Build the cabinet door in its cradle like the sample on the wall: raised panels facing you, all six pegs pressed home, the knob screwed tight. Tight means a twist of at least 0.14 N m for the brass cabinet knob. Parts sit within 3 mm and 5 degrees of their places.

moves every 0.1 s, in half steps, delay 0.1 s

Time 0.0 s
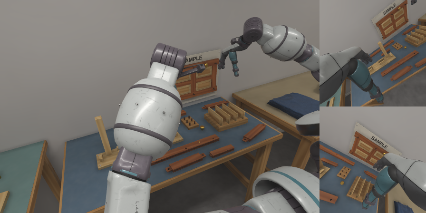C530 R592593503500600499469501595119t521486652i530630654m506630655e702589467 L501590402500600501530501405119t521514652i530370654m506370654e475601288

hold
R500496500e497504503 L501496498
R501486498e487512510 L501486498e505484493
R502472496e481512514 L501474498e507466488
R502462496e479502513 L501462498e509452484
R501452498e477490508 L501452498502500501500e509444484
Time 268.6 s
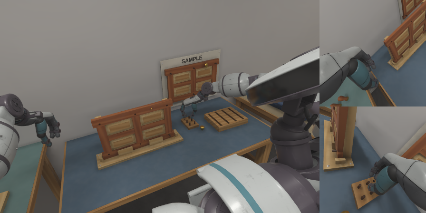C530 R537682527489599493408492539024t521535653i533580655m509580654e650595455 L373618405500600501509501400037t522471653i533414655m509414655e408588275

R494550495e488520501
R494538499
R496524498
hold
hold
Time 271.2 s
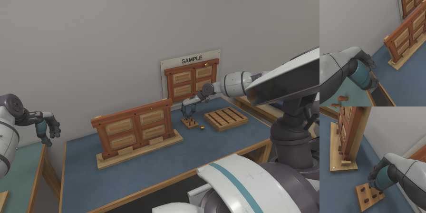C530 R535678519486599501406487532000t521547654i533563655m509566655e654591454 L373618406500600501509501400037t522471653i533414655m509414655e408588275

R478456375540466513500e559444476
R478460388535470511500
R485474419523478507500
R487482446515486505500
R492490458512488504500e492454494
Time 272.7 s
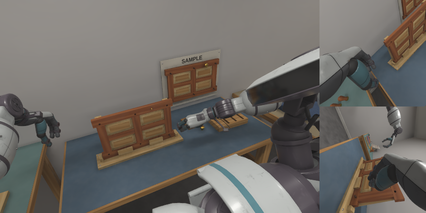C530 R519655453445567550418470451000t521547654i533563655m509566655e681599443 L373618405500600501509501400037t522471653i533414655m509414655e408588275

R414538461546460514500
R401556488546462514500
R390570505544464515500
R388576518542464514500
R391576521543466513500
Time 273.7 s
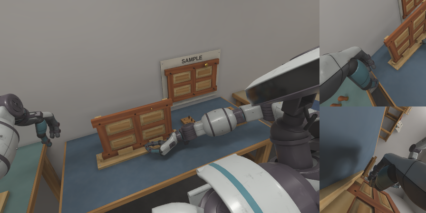C530 R469682452407514534468512406000t521547654i533563655m509566655e634628452 L373618406500600501509501400037t522471653i533414655m509414655e408588275

R483528521
R494514513
R497504505
hold
R500500500
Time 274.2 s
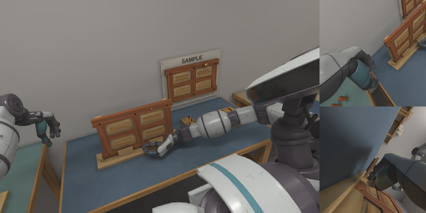C530 R465687455406512532470515406000t521547654i533563655m509566655e627632451 L373618406500600501509501400037t522471653i533414655m509414655e408588275

hold
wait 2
R496500498499512497500
R494500499499522497500
R491502496497530496500
R492502498497532496500
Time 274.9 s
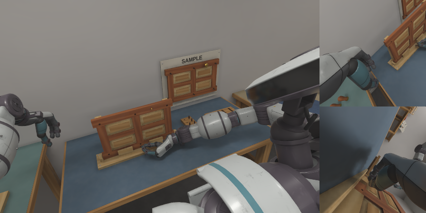C530 R465687456409513539463515408000t521547654i533563655m509566655e628634451 L373618406500600501509501400037t522471653i533414655m509414655e408588275

R492502498497532496500
R492500498497532496500
R490500497496532498500
R490500497496532498500
R491504500497534496500
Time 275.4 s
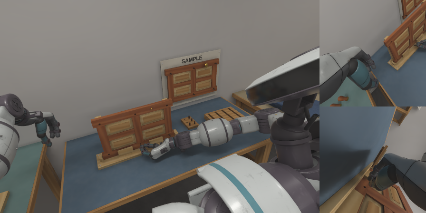C530 R463687456424517562440514422000t521547654i533563655m509566655e629646446 L373618406500600501509501400037t522471653i533414655m509414655e408588275

R489502499499534497500
R489502499499534497500
R490500497497532496500e465552467
R489500499496532498500e460546469
R488502501498532499500
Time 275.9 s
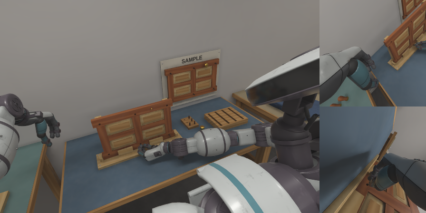C530 R461688457445521581421516441000t521547654i533563655m509566655e623661437 L373618406500600501509501400037t522471653i533414655m509414655e408588275

R490504497499528497500
R494500499499522497500
hold
hold
hold
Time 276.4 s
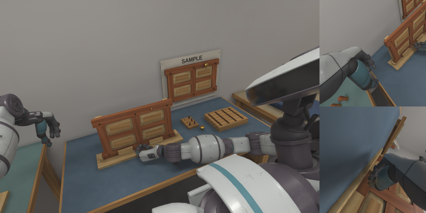C530 R460688457463523590411516458000t521547654i533563655m509566655e615669431 L373618405500600501509501400037t522471653i533414655m509414655e408588275

hold
hold
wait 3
R495502506497502501500
R491504513
R490502515
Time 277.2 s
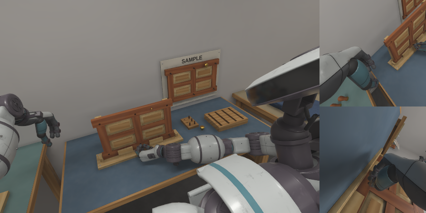C530 R460688458463524590410516459000t521547654i533563655m509566655e614669431 L373618406500600501509501400037t522471653i533414655m509414655e408588275

R493502514
R496504512
R497508510
R495508511
R494506513
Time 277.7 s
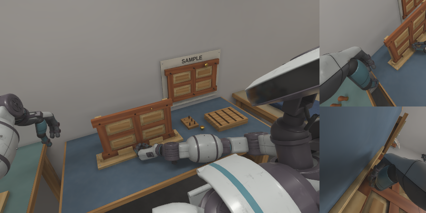C530 R458689461463524590410516459000t521547654i533563655m509566655e613668431 L373618405500600501509501400037t522471653i533414655m509414655e408588275

R497506510498500499500
R499504506
hold
hold
Rt501503499i500499499m500499499
Rt500498499i500505500m500504500
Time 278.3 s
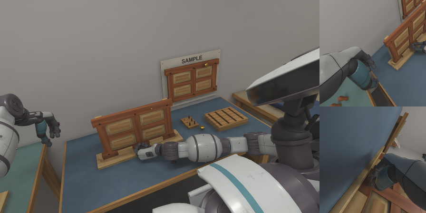C530 R457690462463524590410515459000t521547654i533563655m509566655e612668431 L373618405500600501509501400037t522471653i533414655m509414655e408588275

Rt500493500i501511501m500510500
Rt500492500i501513501m500511501
Rt500493500i500510499m500511501
Rt500497500m501510502
Rm501508502
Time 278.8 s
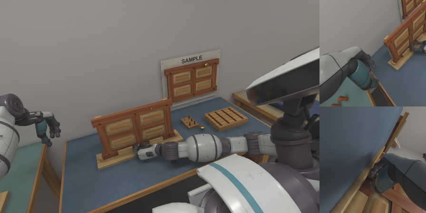C530 R457690463463525590410516459015t521539653i534575655m509574653e612668431 L373618406500600501509501400037t522471653i533414655m509414655e408588275

Ri500501500m501506502
R502500492m500505502
R507500472497500501500
R505498460491502504500m500500501
R491496464481506506500m500496499
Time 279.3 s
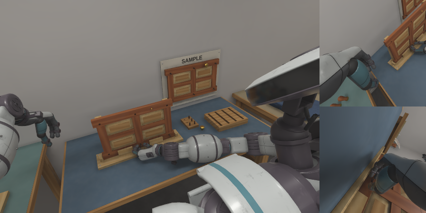C530 R458690460463525590410515459021t521538653i534578654m509582655e613669431 L373618406500600501509501400037t522471653i533414655m509414655e408588275

R479494479479506505500
R479496494484504505500m500497499
R487500504492502503500
R494500504496502503500
hold
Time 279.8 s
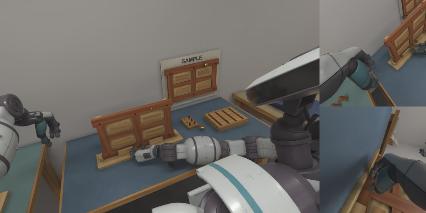C530 R454690455465535587408506461019t521538653i534578654m509578654e609671428 L373618405500600501509501400037t522471653i533414655m509414655e408588275

hold
hold
R499502506
R496504512
R496504516
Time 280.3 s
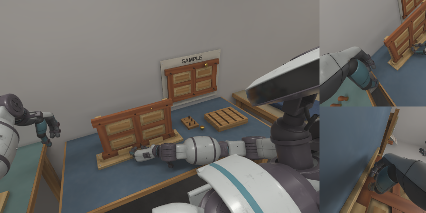C530 R454690456465535587408505461019t521538653i534578654m509578654e609672428 L373618405500600501509501400037t522471653i533414655m509414655e408588275

R494502517e495486511
R494502521e494482513
R493502528e495486511
R493504528e496490507
Re496492507
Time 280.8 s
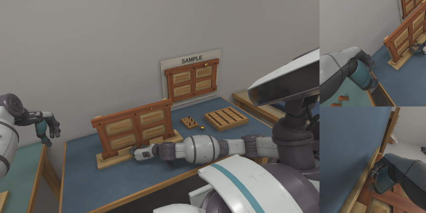C530 R454690458466535587408505462020t523538653i534578654m509578654e608670429 L373618405500600501509501400037t522471653i533414655m509414655e408588275

Rt497501500
hold
Rt496501500
hold
Rt495500500
hold
R493506523t494500500
R496504512
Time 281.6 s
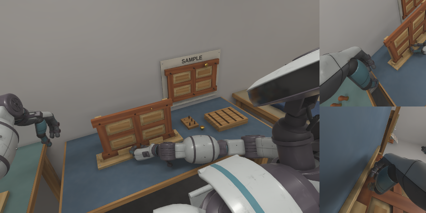C530 R454690458467536587407505463019t523538653i534578654m509578654e607670429 L373618405500600501509501400037t522471653i533414655m509414655e408588275

R501502498
R504500482t495501500
R511496470
R514496462t501501500
R515498465t503500500
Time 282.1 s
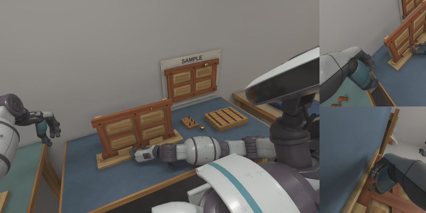C530 R455690454466536587408505462019t517539653i534578654m509578654e609672428 L373618406500600501509501400037t522471653i533414655m509414655e408588275

R509500478t504500500
hold
hold
hold
R525490495492506503500t500497500i500502500m500502500
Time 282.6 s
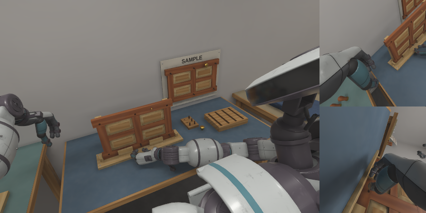C530 R457690450465535587408505461019t521539653i534578654m509578654e611673427 L373618406500600501509501400037t522471653i533414655m509414655e408588275

R555480492484512505500
R586472489476518508500
R603468487471522508500e572514489
R617462485466526510500e580512488
R623460486463528511500e581512485
